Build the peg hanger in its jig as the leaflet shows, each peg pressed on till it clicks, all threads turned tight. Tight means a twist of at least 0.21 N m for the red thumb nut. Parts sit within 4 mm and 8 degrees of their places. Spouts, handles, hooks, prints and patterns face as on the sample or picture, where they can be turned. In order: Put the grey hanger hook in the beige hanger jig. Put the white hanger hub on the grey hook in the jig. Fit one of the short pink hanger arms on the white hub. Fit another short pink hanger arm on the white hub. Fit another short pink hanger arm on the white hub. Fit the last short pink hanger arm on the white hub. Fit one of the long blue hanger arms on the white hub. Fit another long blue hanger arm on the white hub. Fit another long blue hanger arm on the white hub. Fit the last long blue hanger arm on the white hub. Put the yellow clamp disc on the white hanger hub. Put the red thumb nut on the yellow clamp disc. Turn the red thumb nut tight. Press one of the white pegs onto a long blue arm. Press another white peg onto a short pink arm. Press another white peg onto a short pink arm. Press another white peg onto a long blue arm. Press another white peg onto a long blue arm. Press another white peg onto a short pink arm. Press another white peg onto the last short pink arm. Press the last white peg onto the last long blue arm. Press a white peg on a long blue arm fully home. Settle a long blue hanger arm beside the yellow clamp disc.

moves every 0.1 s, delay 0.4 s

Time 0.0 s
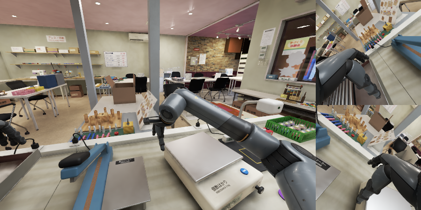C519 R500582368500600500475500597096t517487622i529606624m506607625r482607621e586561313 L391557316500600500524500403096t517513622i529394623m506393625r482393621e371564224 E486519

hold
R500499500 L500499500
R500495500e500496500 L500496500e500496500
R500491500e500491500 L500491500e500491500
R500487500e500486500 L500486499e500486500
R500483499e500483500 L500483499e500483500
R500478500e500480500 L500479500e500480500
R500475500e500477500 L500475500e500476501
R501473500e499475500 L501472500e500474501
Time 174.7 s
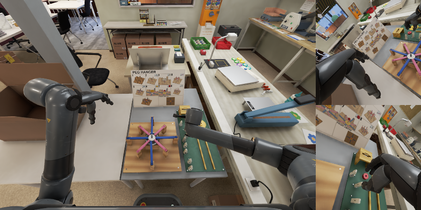C549 R550663360500600499536501593034t517522623i526572625m506572625r487540567e604592274 L437603333500600500466500406096t517513622i529394623m506393625r482393621e419619251 E500549

R523520508500502500500
R512519504
R505516502
R501511500
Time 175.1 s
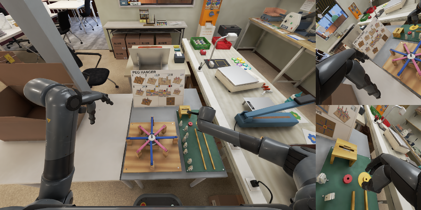C549 R572671368500600499546501589034t517522623i526572625m506572625r487540567e606590273 L436603333500600500466500406096t517513622i529394623m506393625r482393621e419619251 E500549

R500506500
hold
R500501500
hold
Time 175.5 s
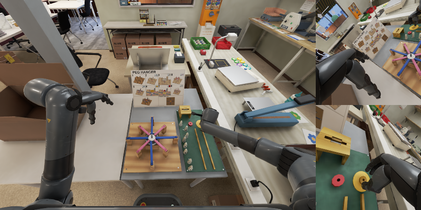C549 R578679370500600499548501588034t517522623i526572625m506572625r487540567e603593274 L436603333500600500466500406096t517513622i529394623m506393625r482393621e419619250 E500549

hold
hold
R500497499
R500495499501500500500
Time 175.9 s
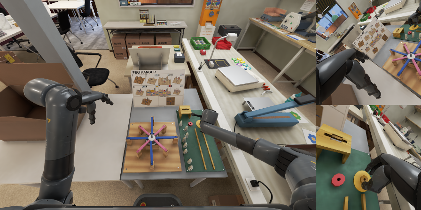C549 R578681370500600499548501588034t517522623i526572625m506572625r487540567e602594274 L437603333500600500466500406096t517513622i529394623m506393625r482393621e419619251 E500549

R500499499
R500503499
R500503500
hold
hold
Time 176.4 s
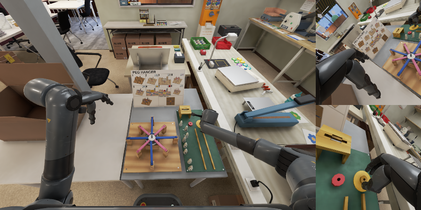C549 R578680370500600500548500588034t517522623i526572625m506572625r487540567e603594273 L437603333500600500466500406096t517513622i529394623m506393625r482393621e419619251 E500549

hold
hold
R499503500
R499506501500499500500
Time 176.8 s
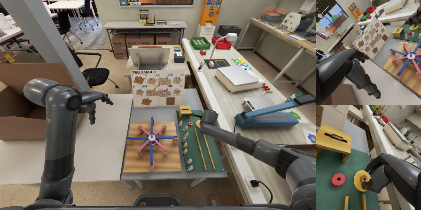C549 R578680370500600500548500588034t517522623i526572625m506572625r487540567e602594273 L437603333500600500466500406096t517513622i529394623m506393625r482393621e419619251 E500549

R500509500
R500509500
R500509499
R500507500
hold
Ri500501500
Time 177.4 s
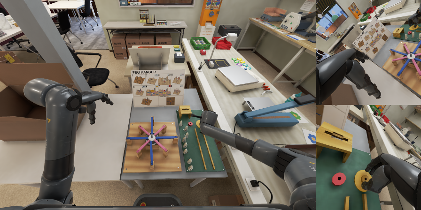C549 R578683370500600500547500588034t517522623i526572625m506572625r487540567e601595274 L437603333500600500466500406096t517513622i529394623m506393625r482393621e419619251 E500549

Rt500503500i500496500m500497500
Rt500509500i499491500m500491500
Rt500505500i500496500m500496500
Rt501505499i500497499m500498499r500500498
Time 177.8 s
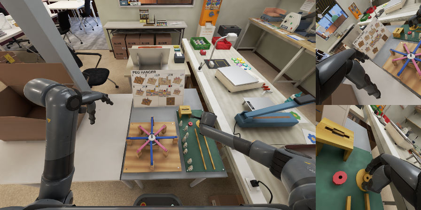C549 R578685370500600500547500588034t517521624i526571625m506572625r487540567e600596274 L437603333500600500466500406096t517513622i529394623m506393625r482393621e419619251 E500549

Rr500500497
Rt501505499i500497499m500498499
R500502500r500500497
hold
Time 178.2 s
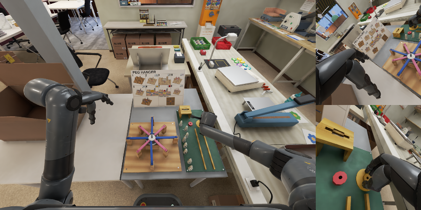C549 R578685370500600500547500588025t516525624i525567625m506566625r487540567e600596274 L437603333500600500466500406096t517513622i529394623m506393625r482393621e419619251 E500549

Rr500501498
R500501500r500501498
R499492500e505494501
R497482499e510490500
R488471495
R476466490500498500500
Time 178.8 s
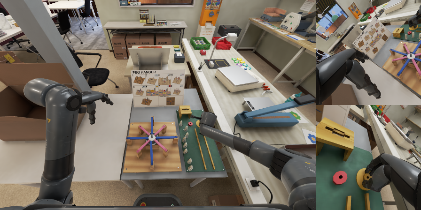C549 R578685370500600500547500588022t517527623i525565624m506566624r487541562e600596274 L437603333500600500466500406096t517513622i529394623m506393625r482393621e419619251 E500549

R462466484500494499500
R451470479499491499500e506494499
R444475476499489500500e502497501
R442479475500488500500e497501503
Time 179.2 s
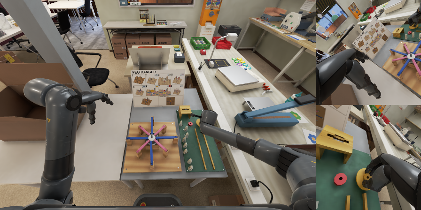C549 R576678369500600500547500588022t517527623i525565624m506566624r487541561e603593273 L436603333500600500466500406096t517513622i529394623m506393625r482393621e419619250 E500549

R440482475500488500500e492505506
R439483475499489500500e488508509
R439483474499489500500e484509510
R439484474499488500500e481510511
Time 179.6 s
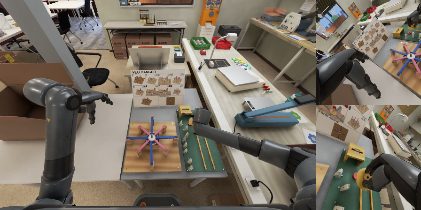C549 R557665361501600500536500593022t517527623i525565624m506566624r487541561e606591272 L437602333500600500466500406096t517513622i529394623m506393625r482393621e419619251 E500549

R439484474500488501500e478510514
R439485474500488501500e474511515
R442487475500489500500e471511515
R447490478499491500500e469510514
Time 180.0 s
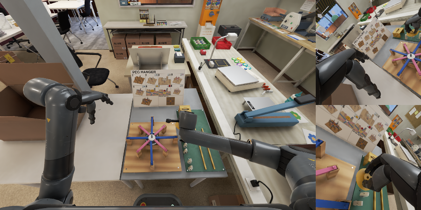C549 R531657350501600500520500598022t517527623i525565624m506566624r487541561e601594276 L436602333500600500466500406096t517513622i529394623m506393625r482393621e419619251 E500549

R455495481499494500500e471509511
R465500485500497500500e474508507
R477506490e482507503
R488510495
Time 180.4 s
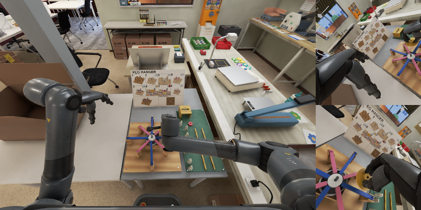C549 R505651339500600501503499600022t517527623i525565624m506566624r487541561e590598282 L437603333500600500466500406096t517513622i529394623m506393625r482393621e419619251 E500549

R495510498
R499507499
R500504499
hold
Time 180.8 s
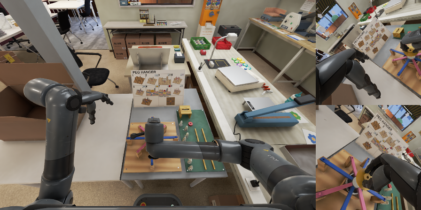C549 R490650332501600501497499600022t517527623i525565624m506566624r487541561e580602285 L437603333500600500466500406096t517513622i529394623m506393625r482393621e419619251 E500549

hold
hold
hold
hold
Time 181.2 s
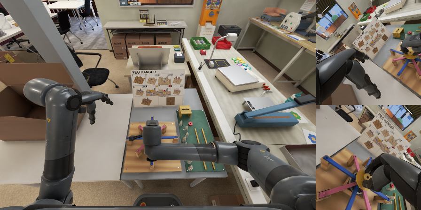C549 R488654332500600500497500600022t517527623i525565624m506566624r487541561e578603284 L437603333500600500466500406096t517513622i529394623m506393625r482393621e419619251 E500549

hold
R501500500499500501500
R502500500499500502500
R502502500499500502500t499504499
R501504500
R500505500
R499505500
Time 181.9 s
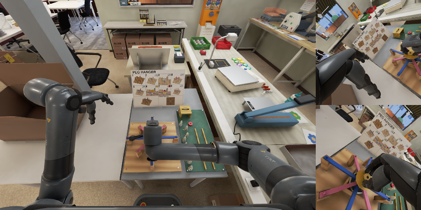C549 R489654332499600499497500600022t517527623i525565624m506566624r487541561e578603284 L437603333500600500466500406096t517513622i529394623m506393625r482393621e419619251 E500549

R500506500
R500506500
R500506499
R500506499
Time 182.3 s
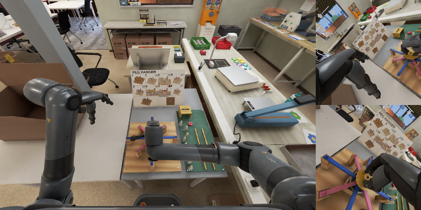C549 R489655332498600499497501600022t516528623i525565624m506566624r487541561e579603284 L437603333500600500466500406096t517513622i529394623m506393625r482393621e419619251 E500549

R500506500
R500505500
R500505500
R500506500t501504500
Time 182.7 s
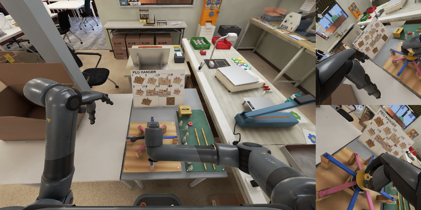C549 R489658332498600499497501600022t516528623i525565624m506566624r487541561e579604283 L437603333500600500466500406096t517513622i529394623m506393625r482393621e419619251 E500549

R500505500
hold
hold
Rt501503499i500499500
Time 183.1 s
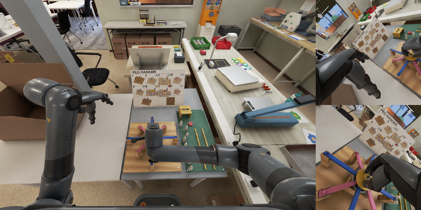C549 R489660332498600499497501600022t516528623i525565624m506566624r487541561e579605282 L437603333500600500466500406096t517513622i529394623m506393625r482393621e419619251 E500549

Rt500501500m500499500
Rt500499500i500501500m500501500
Rt500499500
Rt500498500i500502500m500502500
Rt500497500i500503500m500503500
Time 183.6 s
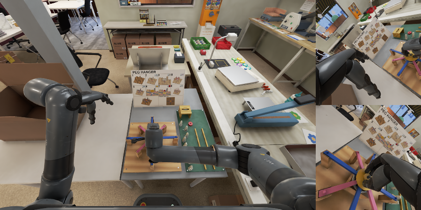C549 R489661332498600499497501600022t516528624i525565624m506566624r487541561e578605282 L437603333500600500466500406096t517513622i529394623m506393625r482393621e419619251 E500549

Rt500495500i500505500m500505500
Rt500495500i500505500
Rt500495500i500505500m500504500
R500501500t500496500
R500500500
R500493500
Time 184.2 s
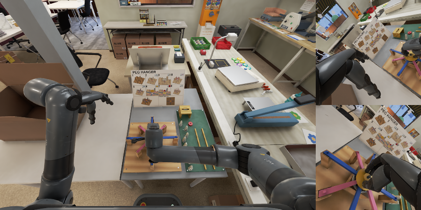C549 R489661332498600499497501600026t516526624i525568624m506569624r487541561e578605282 L437603333500600500466500406096t517513622i529394623m506393625r482393621e419619251 E500549

R500483500500499500500t501499500i500502500r500499506e503494506
R500476497500492500500t501503500i500501500
R500477492500482500500t501502500
R500485488500469500500t500503500
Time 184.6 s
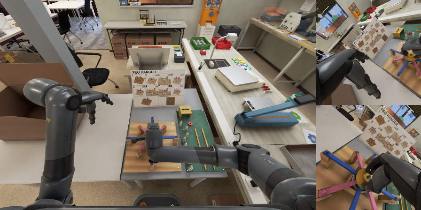C549 R489661332498600499497501600036t516520623i526573624m506573624r487541561e578605282 L437603333500600500466500406096t517513622i529394623m506393625r482393621e419619251 E500549

R500493486500460500500t500504499i500499500m500499500r500500498e530472507
R500500484500455500500t500503500i500497500m500497500r500500501e529467510
R500504485500454500500t500504500i499492500m500496500r500500501e523465512
R500506485500453500500i500496501m500496501r500500501e515462516
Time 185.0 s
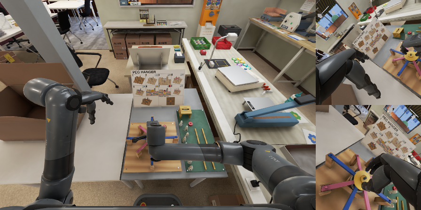C549 R489653330498600499485501599036t517521623i526574624m506573624r487540566e583601284 L437603333500600500466500406096t517513622i529394623m506393625r482393621e419619251 E500549

R500506485500453500500t500503500i500496500m500496500e506456523
R500507486500454501500t500503500i500497500m500496500e494450531
R500508487500455501500t500501500i500498500m500499500
R501510490500467501500t500499500m500499500
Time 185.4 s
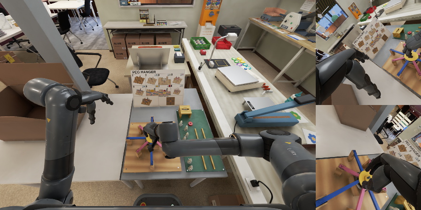C549 R489652324500600499429501571030t517525623i526571624m506571624r487540567e594588288 L436602333500600500466500406096t517513622i529394623m506393625r482393621e419619251 E500549

R501513493500481500500t500501500i500499500
R501513494499492500500t500503499i500498499m500498499r500500498
R500509497499497500500t500499500i500499500m500501500r500499500
R501505499t500502500i500498500m500498500r500500499
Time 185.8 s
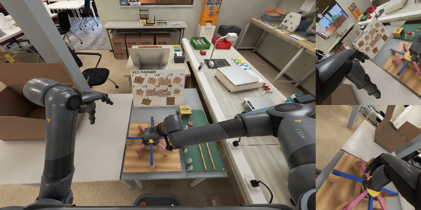C549 R489655317500600500400500510022t517528623i525566625m506567624r487540567e592568300 L436602333500600500466500406096t517513622i529394623m506393625r482393621e419619251 E500549

Rm500499500r500500498
Rr500500497
Rt500499500i500501500r500500501
hold
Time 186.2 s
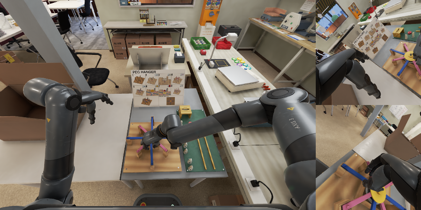C549 R489660315500600500400500492020t517529623i525565624m506566624r487540566e587562305 L437602333500600500466500406096t517513622i529394623m506393625r482393621e419619251 E500549

Rr500500503
hold
hold
R499502500
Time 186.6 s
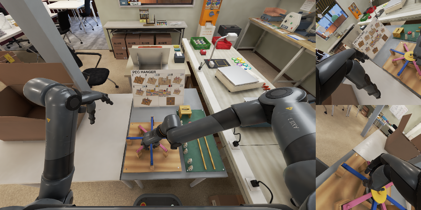C549 R489661315500600500400500492018t517530623i525564624m506565624r487540564e586562305 L437602333500600500466500406096t517513622i529394623m506393625r482393621e419619251 E500549

R499504499
R499508499
R500510500501500500500
R500509500
R500507500
